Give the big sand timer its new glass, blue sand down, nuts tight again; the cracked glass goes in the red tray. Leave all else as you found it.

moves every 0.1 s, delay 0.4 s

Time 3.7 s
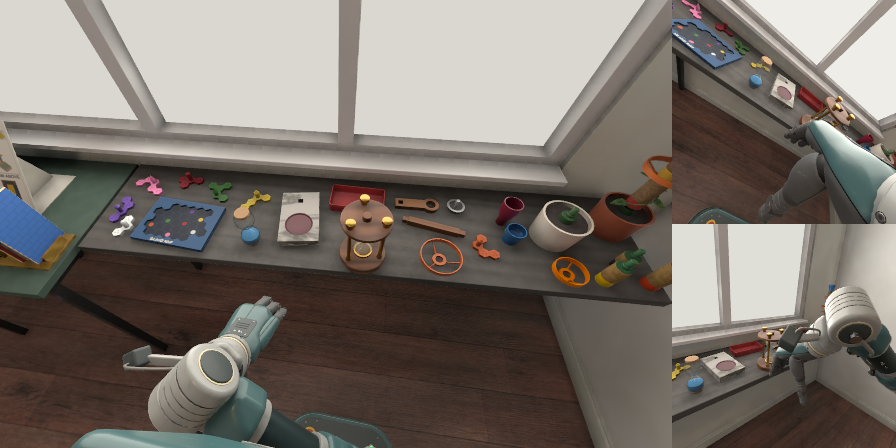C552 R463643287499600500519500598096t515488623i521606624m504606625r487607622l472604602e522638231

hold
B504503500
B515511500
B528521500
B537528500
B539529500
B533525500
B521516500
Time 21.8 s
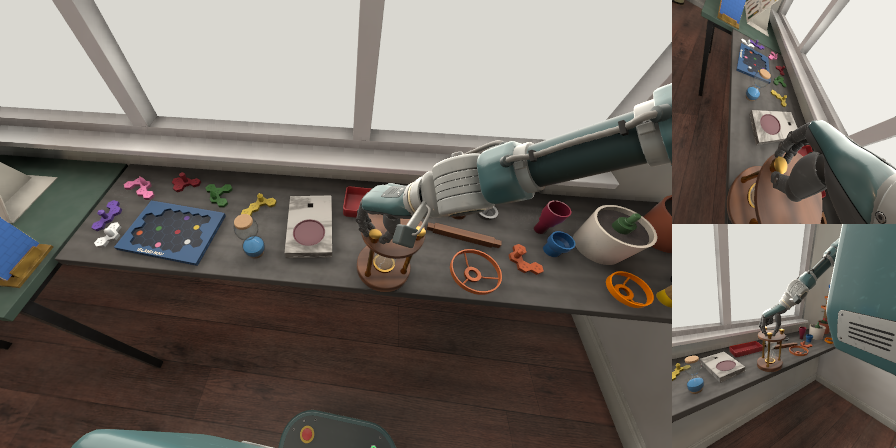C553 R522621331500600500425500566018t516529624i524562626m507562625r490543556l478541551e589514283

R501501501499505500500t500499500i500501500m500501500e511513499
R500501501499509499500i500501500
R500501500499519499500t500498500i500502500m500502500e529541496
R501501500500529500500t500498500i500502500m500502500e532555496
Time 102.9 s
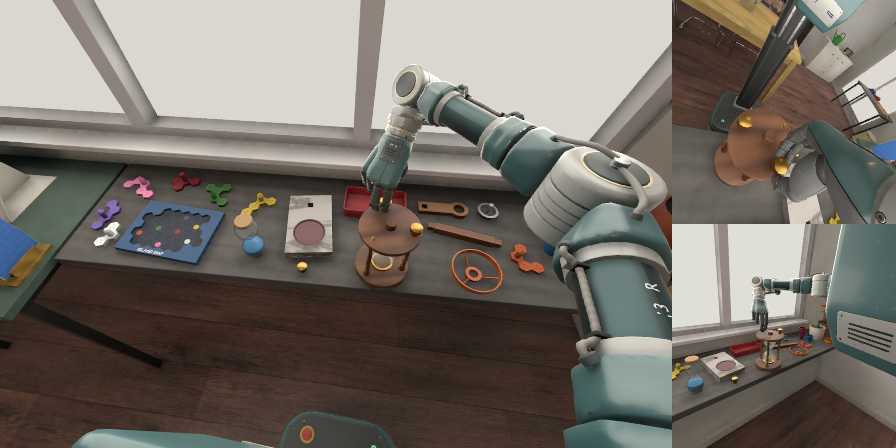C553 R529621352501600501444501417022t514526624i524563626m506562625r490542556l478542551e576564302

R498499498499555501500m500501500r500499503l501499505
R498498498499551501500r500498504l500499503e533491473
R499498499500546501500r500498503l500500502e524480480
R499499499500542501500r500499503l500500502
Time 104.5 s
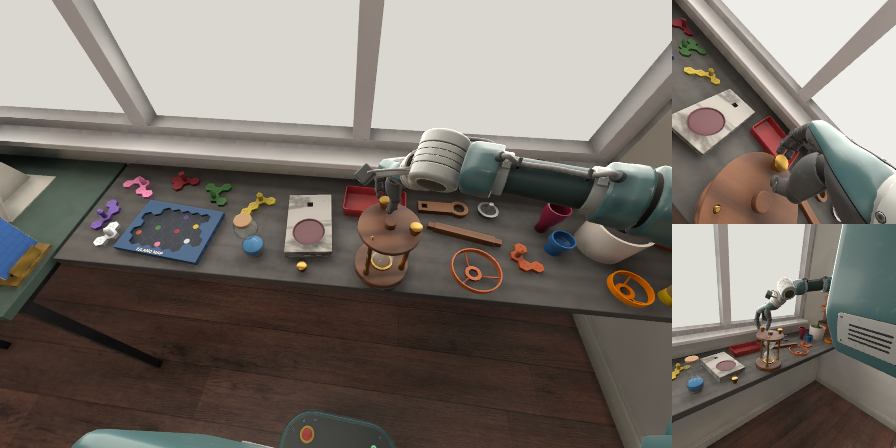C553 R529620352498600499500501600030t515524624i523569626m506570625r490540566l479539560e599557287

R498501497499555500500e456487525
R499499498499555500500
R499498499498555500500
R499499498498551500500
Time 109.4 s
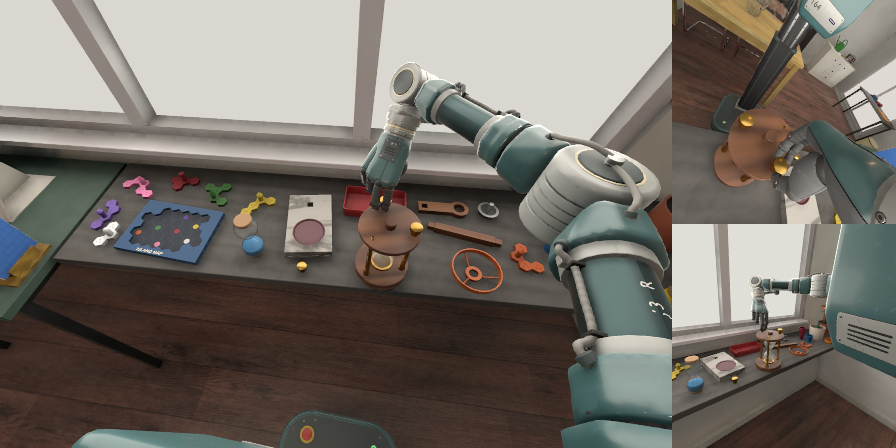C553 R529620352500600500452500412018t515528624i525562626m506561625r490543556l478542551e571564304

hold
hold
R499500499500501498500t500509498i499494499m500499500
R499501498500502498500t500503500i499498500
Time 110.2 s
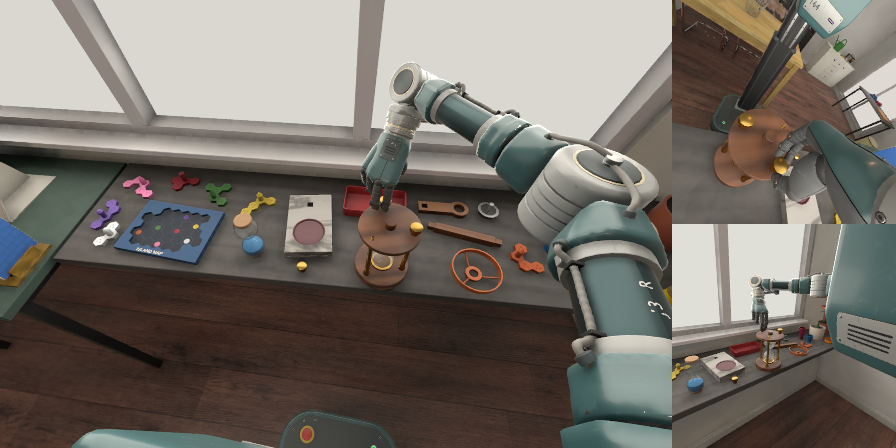C553 R529620352501600499451500413019t515528624i525562626m506561625r490543556l478542551e572564304

R501499499500540500500t501496500i500506500m500506500r500499501l500499501e536503481
R500498499500549501500i500506499r500500503l500499504
R500498500500553501500t500500499i499503499m500504500r500499504l500499503
R500498500500554501500t500501500r500499503l501499505e541497469
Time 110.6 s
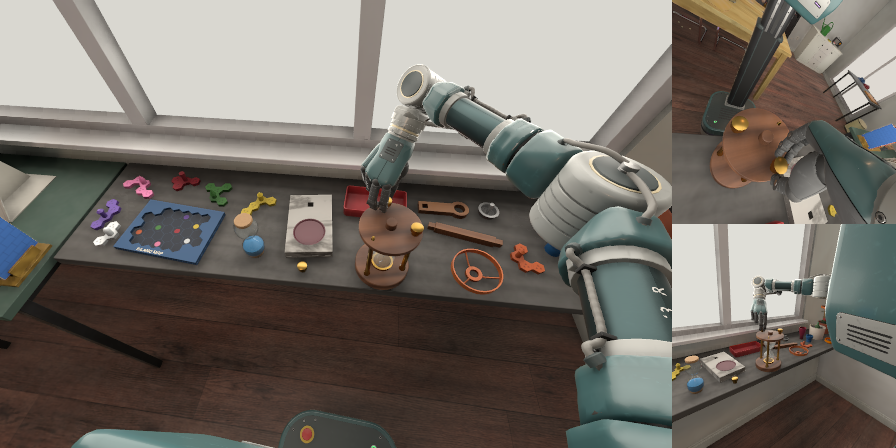C553 R529621352502600499430501429024t515525625i525564626m506563625r490543556l478542551e579565301

R499499499500551501500r500497504l501499504
R498499499500547501500r500498504l501499504e526484478
R498499500500542501500r500498503
R499499499500537501500r500500502
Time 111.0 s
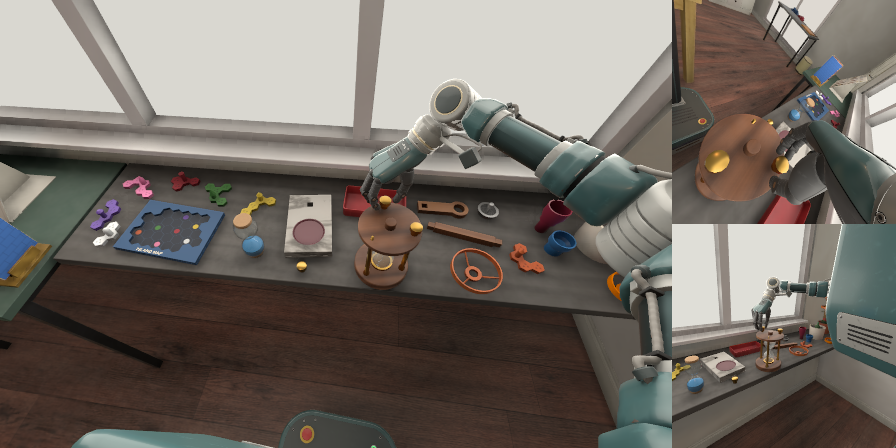C553 R529621352501600498400501498031t515524624i524569625m506569625r490542560l478540555e596565289

R499499499500535500500r500500502l500500501e507481494
R499499499500534500500e501479499
R498499498500534500500
R499500498499535500500
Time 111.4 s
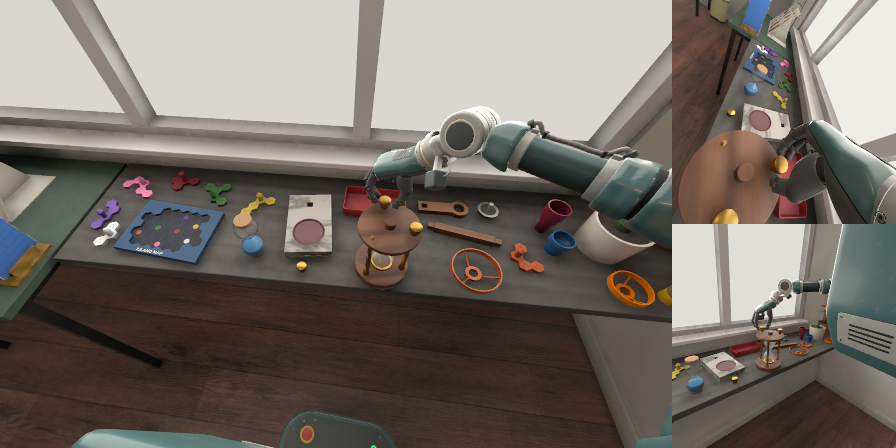C553 R529620352500600498418501558031t515524625i524569625m506569625r490539564l479539559e605558282

R499500500500538501500
R499500500500543501500
R499499499500548500500
R498500499500551500500e472503526
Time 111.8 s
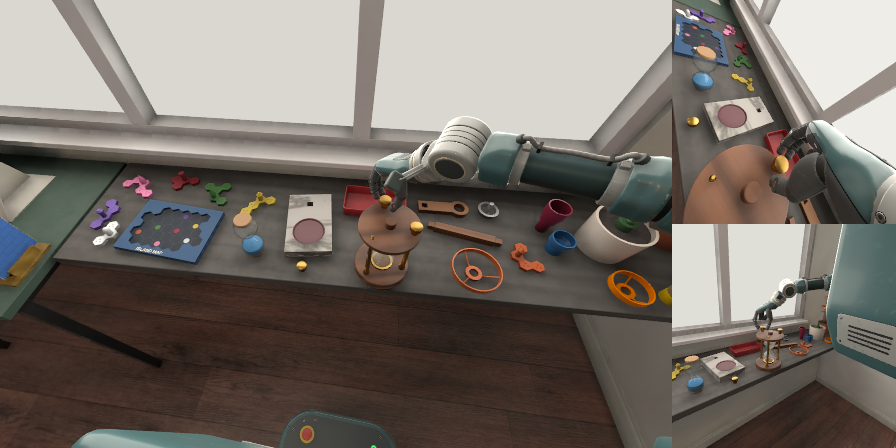C553 R529620352499600498457501590031t515524625i524569625m506569625r490540565l478539560e605552282

R498500499500553500500
R499500499499555500500
R499500498499555500500e457510527
R498500498498555500500e456493525
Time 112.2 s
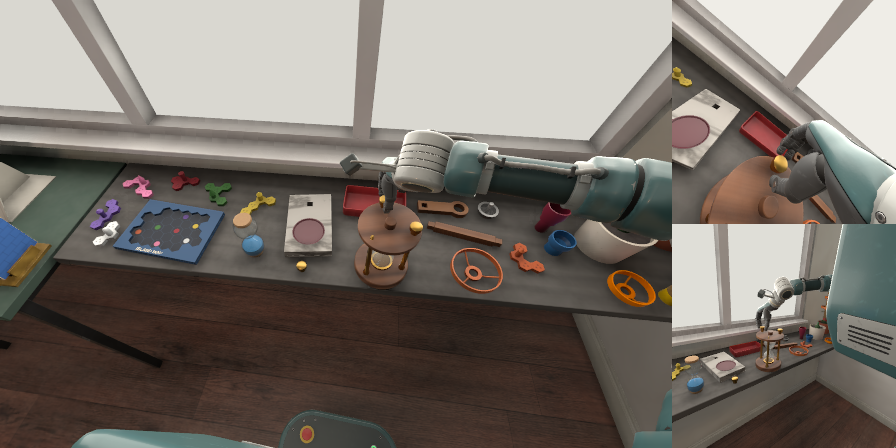C553 R529620352497600500525501597031t515524625i524569625m506569625r490540565l478539560e596555290

R498499498498552500500
R498498498499540499500
R499500498499527500500
R500499499500514500500
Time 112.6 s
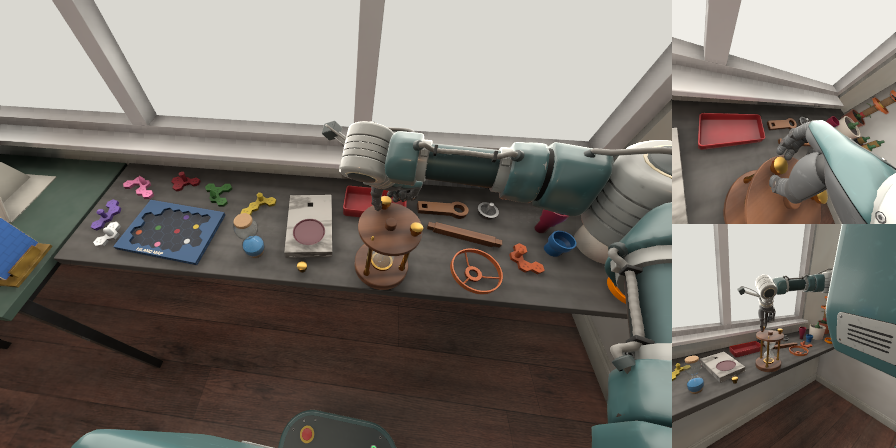C553 R529620352498600502588501548031t515524625i524569625m506569625r490540565l478539560e580556301

hold
hold
R498500499t500501500
R498500500500498500500t500506500i500496501m500496501
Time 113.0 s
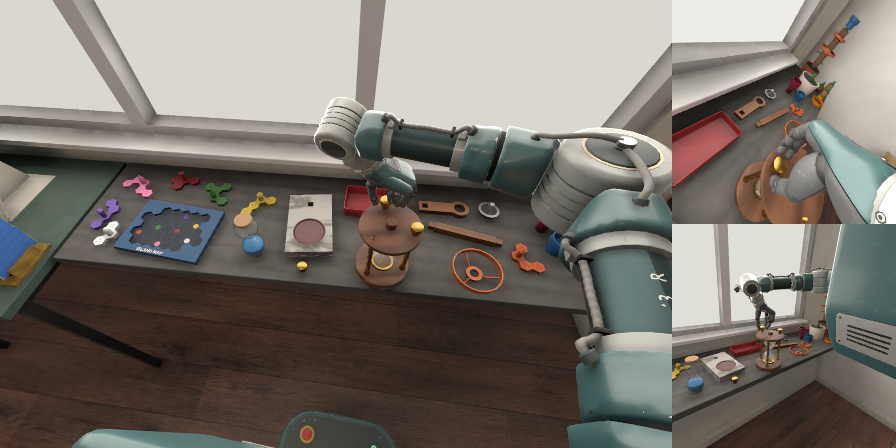C553 R530619352499600502600501506031t515524625i524569625m506569625r490540565l478539560e572559304

R498500500500494500500e501492500
R498499500500485500500t499505500i500495500m500495500
R499499499500475500500t499505500i500492500m500494500
R500499499500463499500t500501499i500497499m500499499e519469491
R500500500501453499500t500505498i499496498m500498498r500501500l500500499
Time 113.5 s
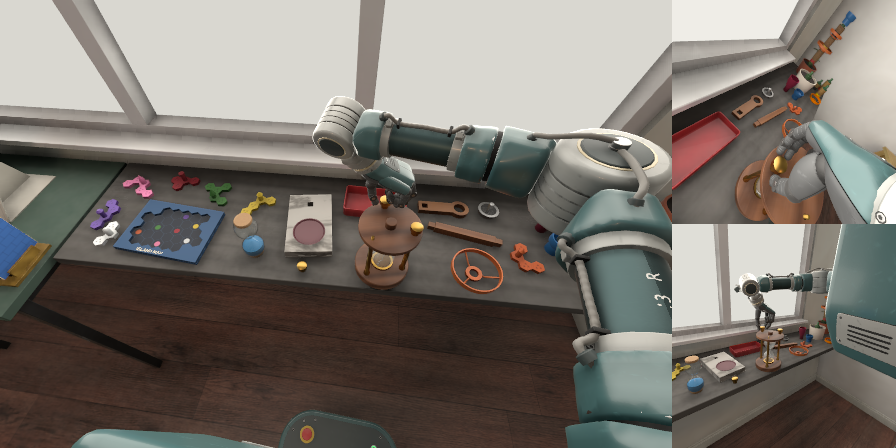C553 R529620352499600502600501508026t516527625i524568626m506567626r490540565l478539560e572557304

R499500499500449500500t500511497i499496498m500497498r500501498l501500497
R500500499500448500500t500513497i499495499m500496499r500500497
R500499500501448500500r500500497l501501497
R500499500501448500500m500496499r500500497l501500497e536497472
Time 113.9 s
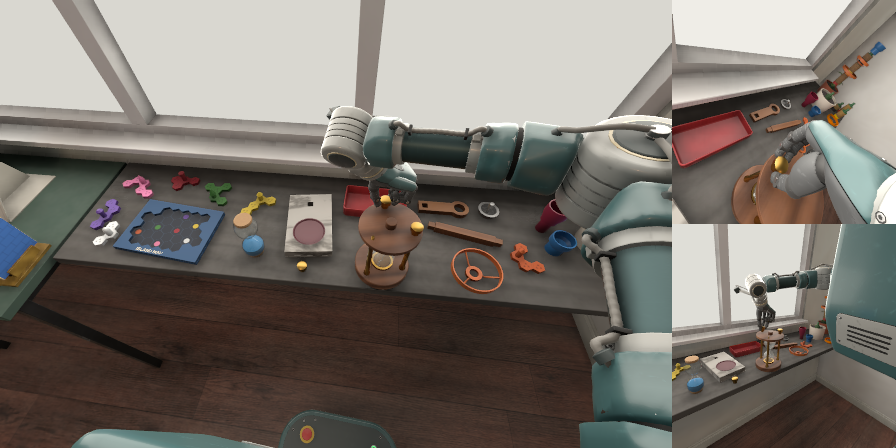C553 R529620352499600501586500551021t516528625i524563626m506564625r490540565l478539560e580548300

R500499500501450500500r500500497l500500498
R499499500500452500500i499495498r500500497l500500498
R499499501500458500500e515495485
R500499501501464500500r500501497l500501498
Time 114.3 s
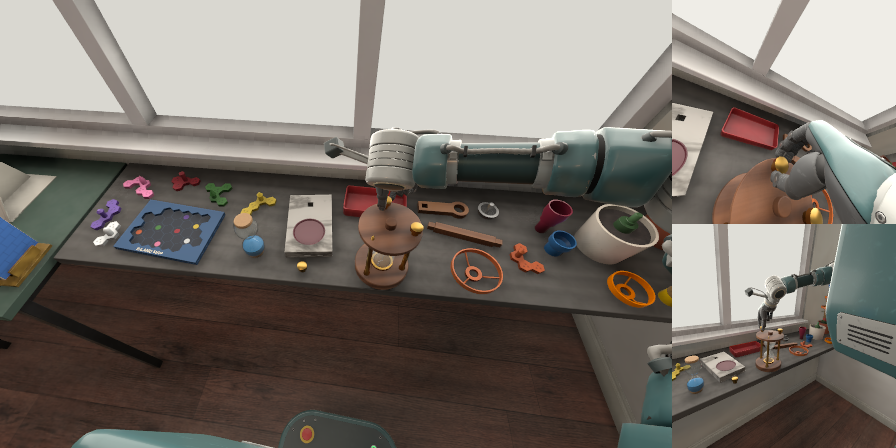C553 R529620352498600500525501597019t516530624i524563626m506564625r490540562l479540556e596546290

R499499501501468500500
R499499501501469500500
R499499502500470500500t498511497r499501499l500501499
R499498502500470501500e503530500
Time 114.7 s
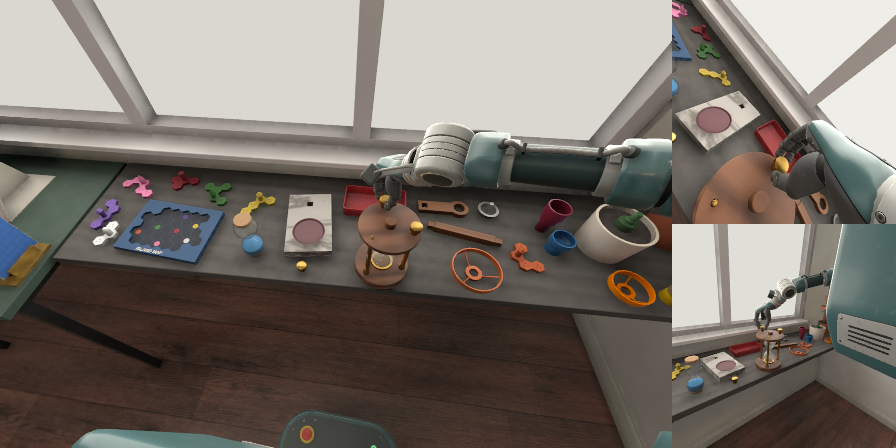C553 R528620352499600498459502591019t516530625i524563625m506564625r490540559l479540554e603544283

R498499501500468501500
R499499500500463500500r500501499l500501499
R498499501500458500500
R498499501500454500500
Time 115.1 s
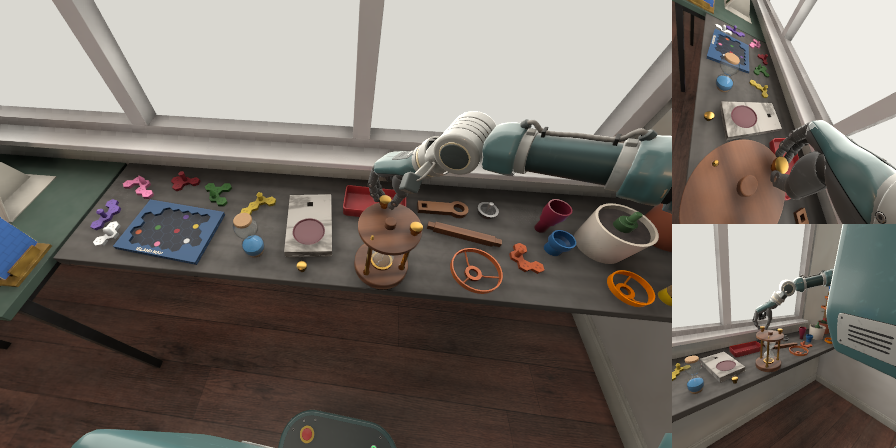C553 R529620352500600498422501563019t517530625i523563625m506563625r490541557l478541552e604550283

R498499500500450500500
R497499499500448500500
R497499499500448499500e453501531
R497499499499456499500
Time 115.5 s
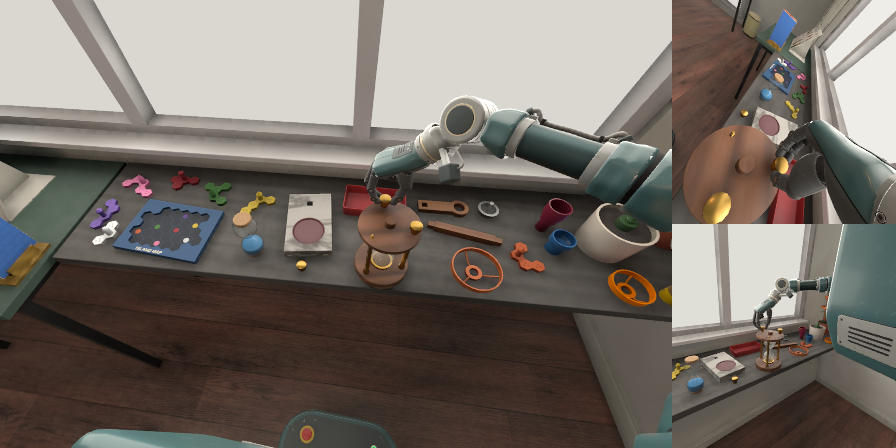C553 R529619352501600498402501519019t517530625i523563625m506563625r490542556l478542551e600558287

R497499499499468500500
R497499498499481500500t497512497r500501500
hold
hold
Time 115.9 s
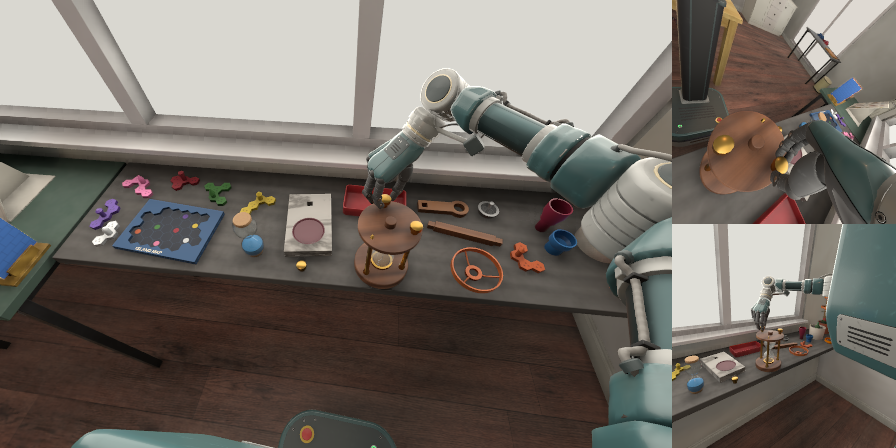C553 R529620352502600500420501440019t517530625i524564625m506563625r490542556l478542551e580562300

hold
hold
hold
R498497498
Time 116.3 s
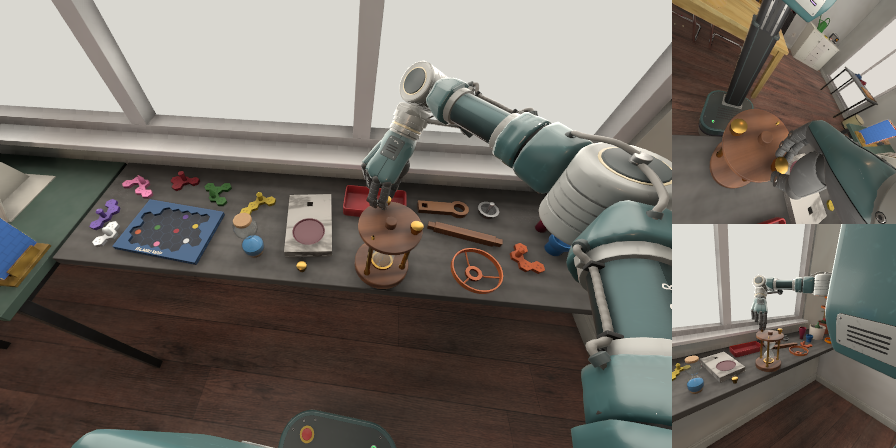C553 R529619352501600500436501423019t516530625i523563625m506563625r490543556l478542551e576562302

R498496498
R499499499500500500500
R498500498
R498499498
hold
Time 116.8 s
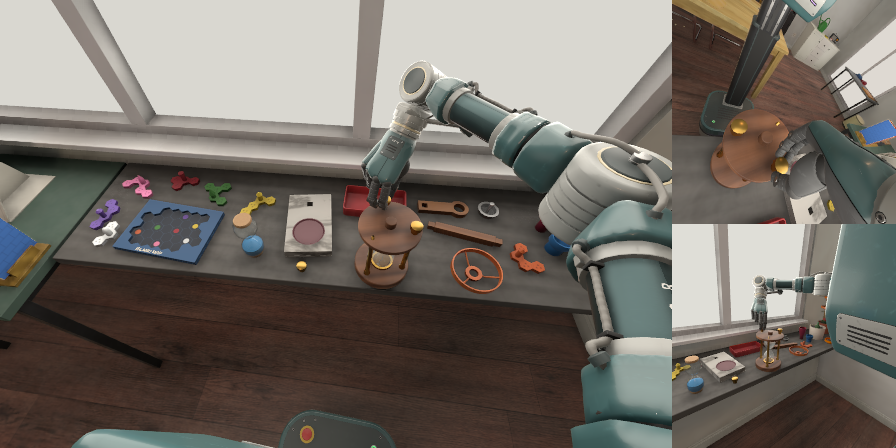C553 R529619352502600499436501423019t515530625i523563625m506564625r490543556l478542551e576561302

hold
hold
Rt499511496i500496499
R498499498500501500500t499505498i500498499m500498499
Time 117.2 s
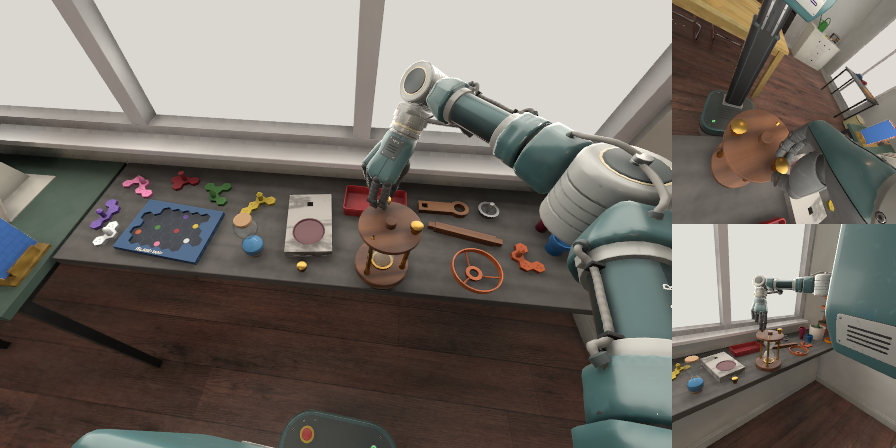C553 R529619352502600500436501423019t515530625i523563625m506564625r490543556l478542551e576562302

R499499498500502500500t500500501i499500500m500501500
R499499499500504500500t500499500i500501500
R499499499500508500500t500499500i500502500m500502500
R499500499500518500500t500499499i500503500m500502500
R500500499499528500500t500497500i500504500m500504500
R501499499499537501500t500496500r500500503l500500502e532502481
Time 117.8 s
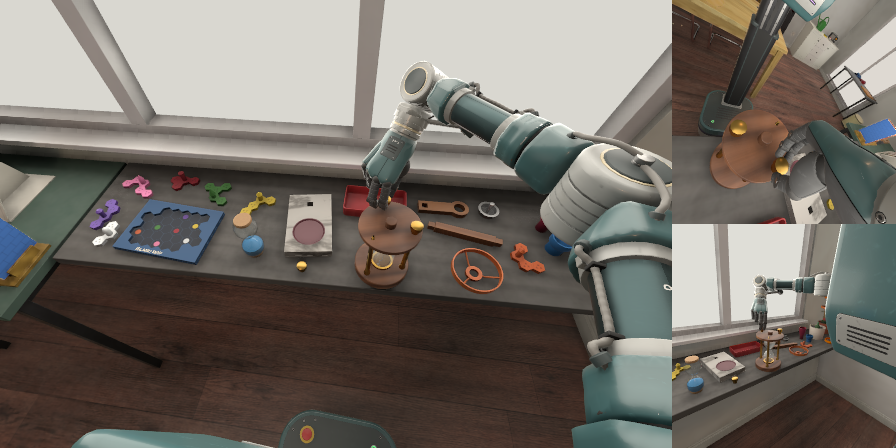C553 R529619352501600500435501424021t515528625i523564625m506565625r490543556l478542551e577562302

R500499499500544501500t500497500i500502500r500498506l501498505
R500498499500546500500t500499500r500499504l501496505e537495473
R499499499500545501500i500501500r500497504l501498505
R498499500500537501500r500498504l500500503
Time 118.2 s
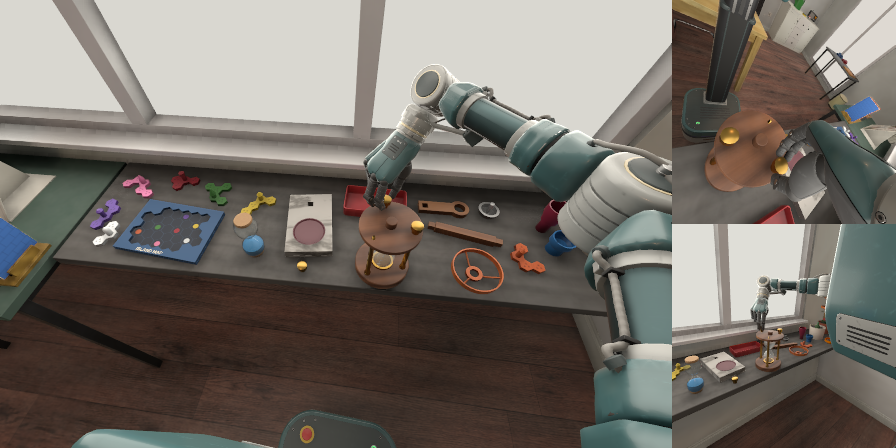C553 R529619352502600498414501449027t515526625i524567625m506568625r490543556l478542551e587563296

R499499499500526501500l500500503
R499499499500514500500
Rr500501501
Rr500501501
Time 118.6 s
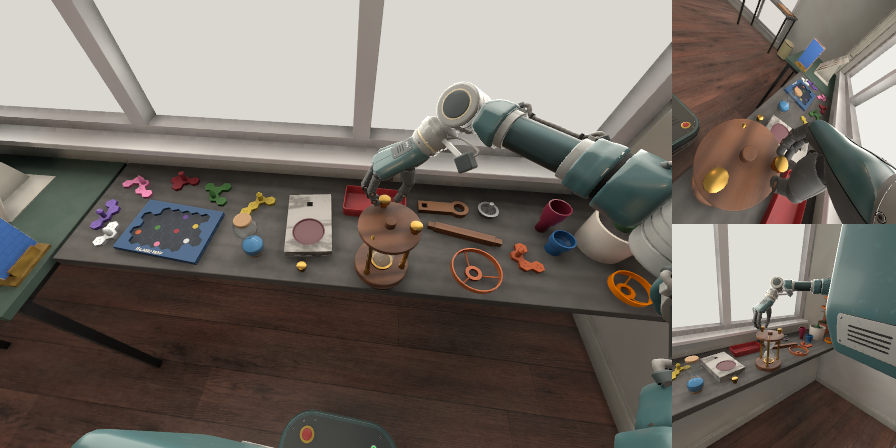C553 R529619352500600498401501513030t515524625i524569625m506569625r490540562l479539557e600561286

hold
Rt500505500i500498500m500497500
R498499499501498500500t500507500i500496500m500495500
R497500499501495500500i500496500m500495500e497500503
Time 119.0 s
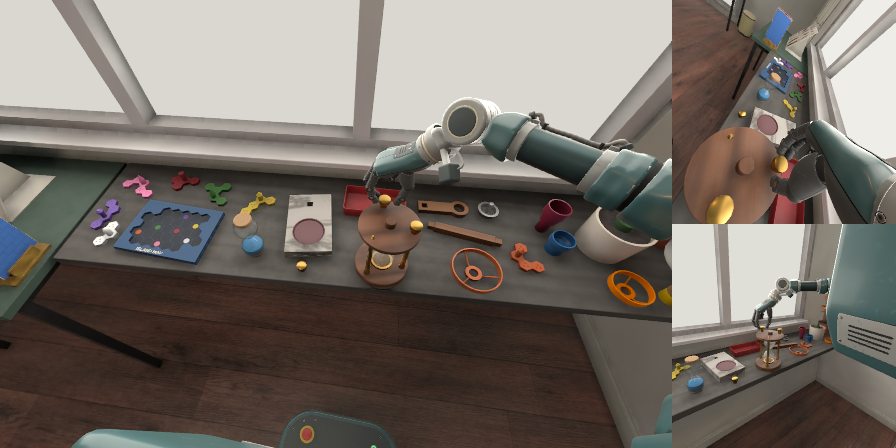C553 R529619352500600498405501530030t515524625i524569625m506569625r490540565l478539559e602560284

R497500499500486500500t500506500i500496500m500495500
R497500499500475499500t500501500i500495500m501500500
R498500499500463499500t501505499i500499500m500498499
R498500498500454499500t501510497i499498499m500497498r500500498l501500498e465505528
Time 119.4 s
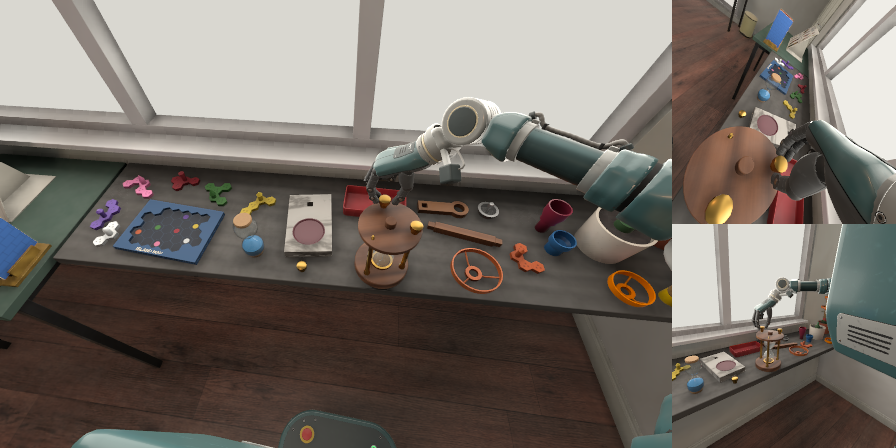C553 R529619352500600499404500527022t515529625i524566625m506565626r490540566l478539559e602560285

R497501498500450499500t501514495i499496498m500494497r500500497
R497500498500451499500t500513496m500495498r500500497l501501497
R497500498500461500500r500500497
R498500498500473500500r500500497l501500498e473496514
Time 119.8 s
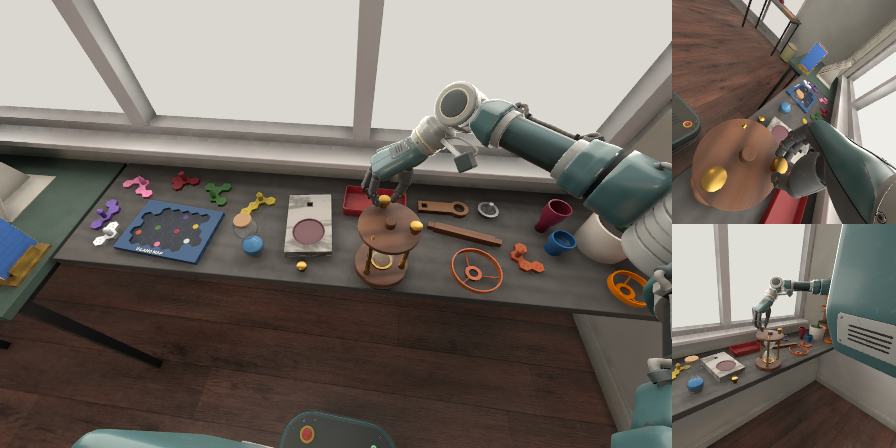C553 R529619352501600498403501476020t515530625i524565625m506564625r490540565l479539559e592563293

R498500497500485499500r500500497l500500498
hold
Rr500500497l500500498
hold
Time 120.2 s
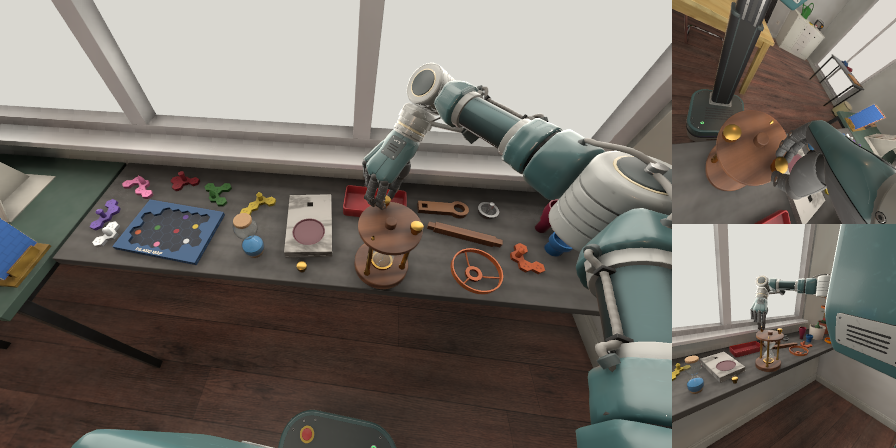C553 R529619352501600499432500427019t515530624i524564625m506564625r490540561l479540556e577562301

R498499498r500501498l500501498
R499498499
R499497499
R499496499r499501499l500501499
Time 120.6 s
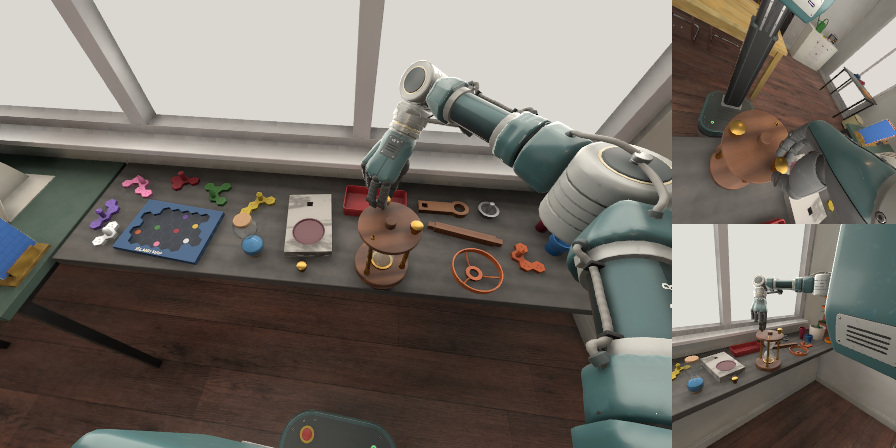C553 R529619352501600499436500423019t515530625i524564625m506564625r490540558l479540553e576561302

R499495499
hold
Rt500510497i500497499r500501499
Rt500508498i500498500m500496499
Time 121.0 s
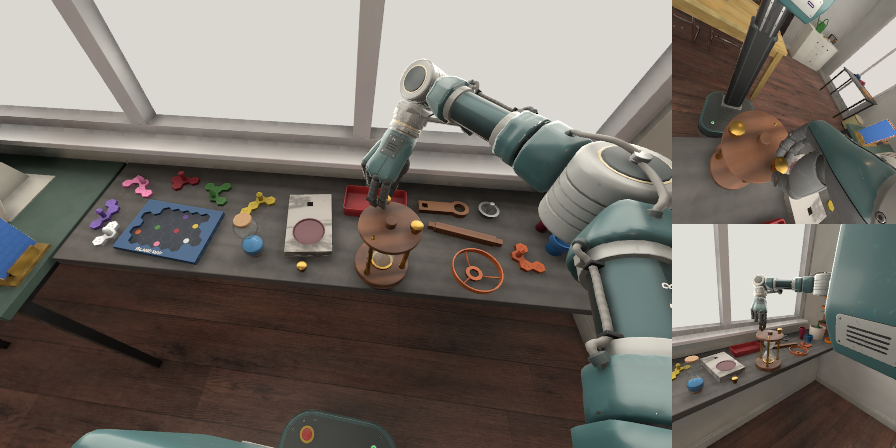C553 R529618352501600499436500423019t515530624i524564625m506564625r490541557l478541552e576561302

hold
R498498499501501500500
R498490498501506500500i499497499
R497482497500514500500
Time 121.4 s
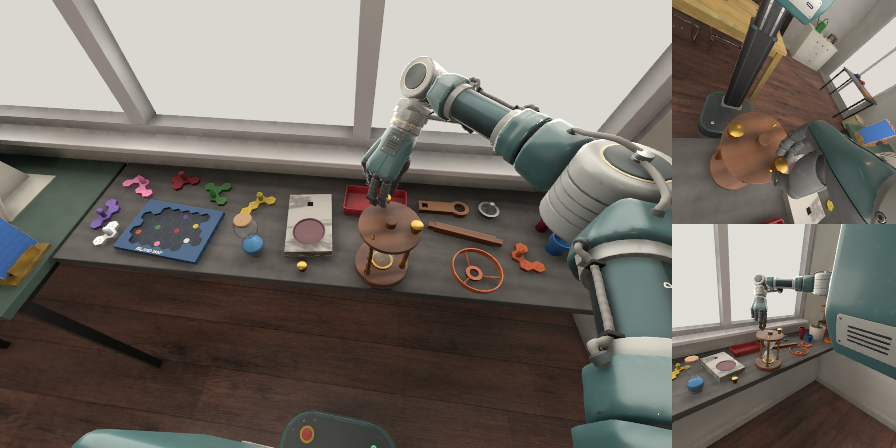C553 R529617352502600499436500423019t515531624i524565625m506565625r490542556l478541551e576561302

R491483494499525500500
R485490492500535500500e530497483
R484498491500540501500e533499480
R485502491500541501500t500509497i499496499m500494498e532499478
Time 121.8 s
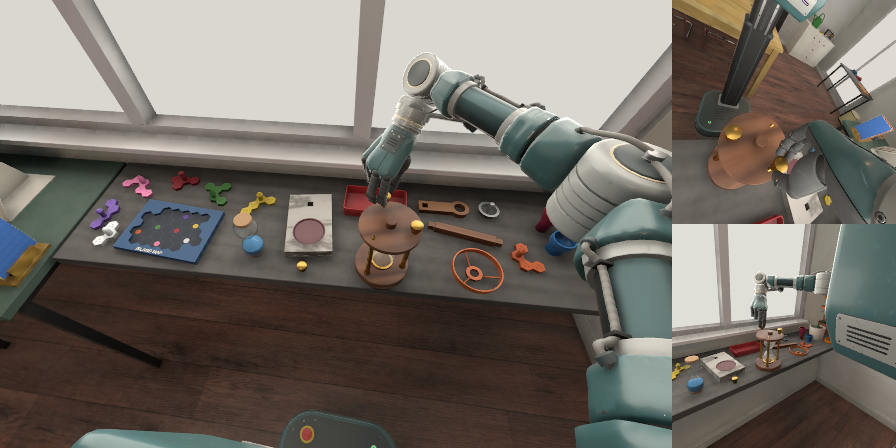C553 R529614352502600499428501430019t515531624i524565625m506565626r490542556l478541551e579559301

R486506492500541501500t500511497r500501500e528498479
R486507493500541501500i499495499m500493498e523493482
R487506494500540501500
R489506494500538501500
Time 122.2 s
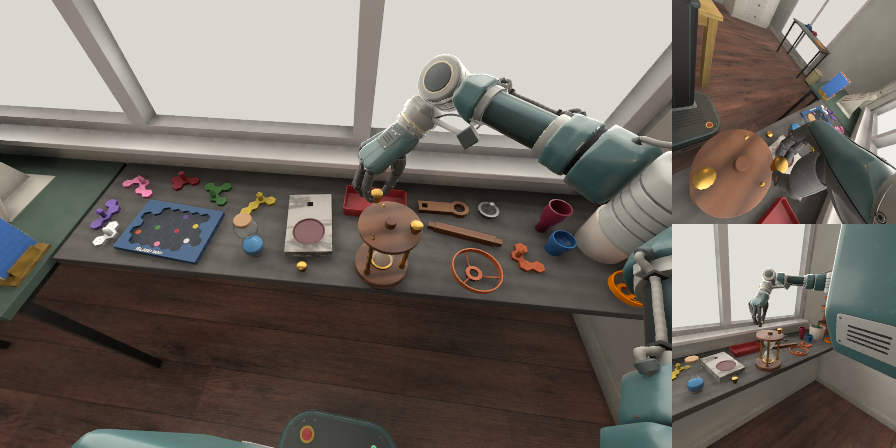C553 R522612349501600498402501480019t515531624i524565625m506565626r490542556l478541551e592559293

R490505494500535501500
R490505494500533500500
R490505493499532500500e499497501
R490506493499533500500e499521503
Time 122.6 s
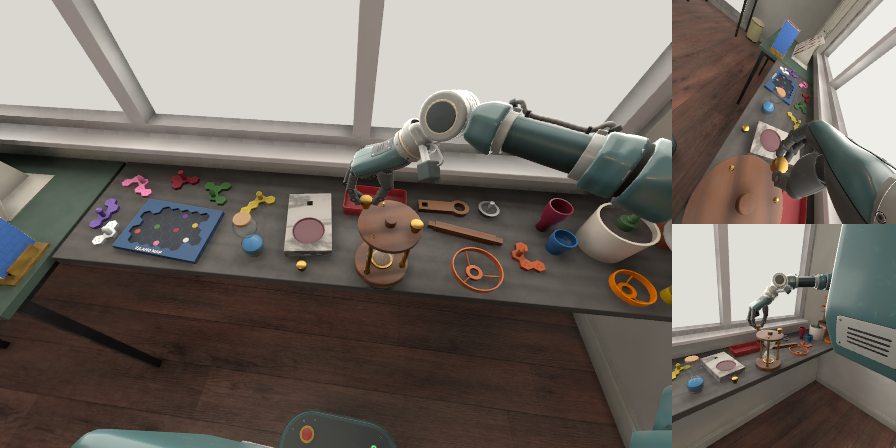C553 R517614346500600498408501538019t515531624i523565625m506565626r490543556l478542551e600553286

R490506494500535500500
R490506495500538500500
R488506494500540500500
R487506494500541500500
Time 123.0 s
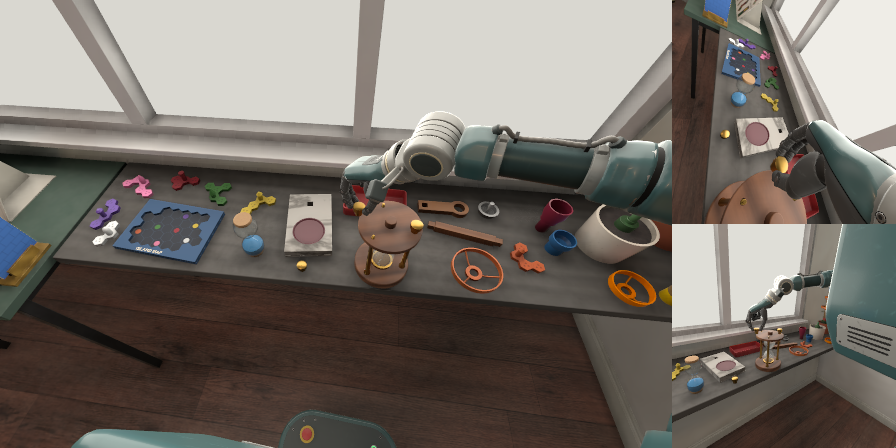C553 R513618344500600498436501577019t515531624i523565625m506565626r490543556l478542551e600553287

R487506494501542500500
R487507493500542500500e458508525
R486508492500541500500e454506524
R487510492499541499500e455512520
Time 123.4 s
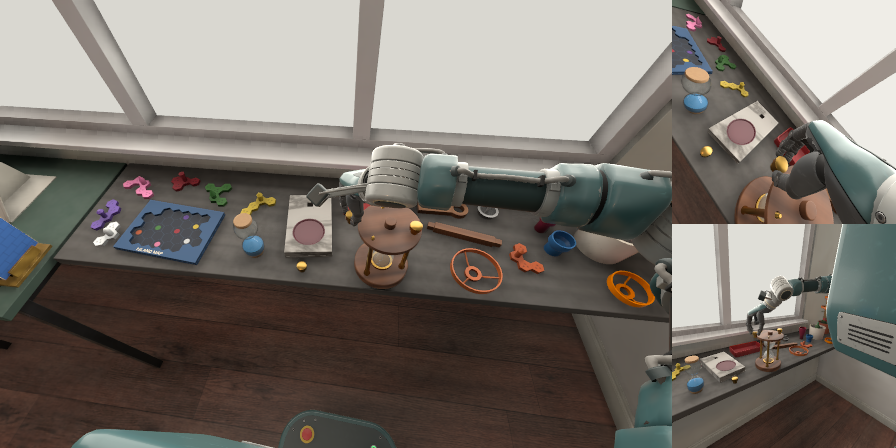C553 R509620342498600499489501599019t515531624i523565625m506565626r490543556l478542551e592560294

R487513492499541499500e452512517
R487520492499538499500e455504514
R487527493500533499500e458499511
R490537495500521500500e470510505
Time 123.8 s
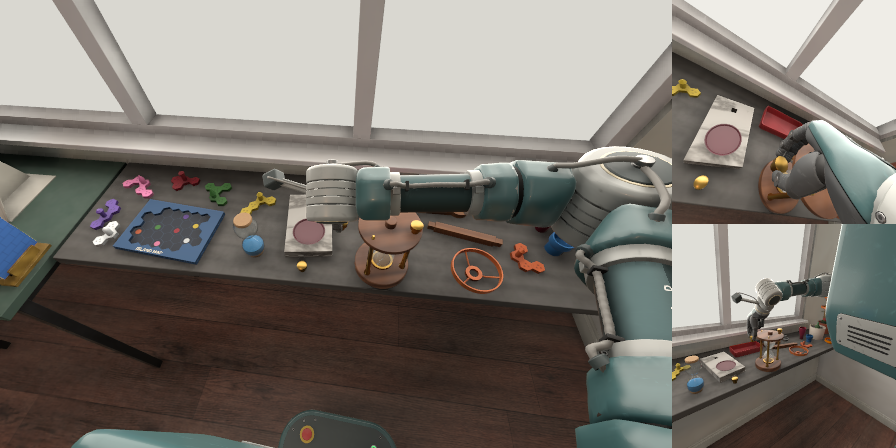C553 R504623339497600501549501587019t515531624i523565625m506565626r490543556l478542551e574564303

R492545496500508500500e481522500
R495551496e487528497
R496550498e491532494
R498542499
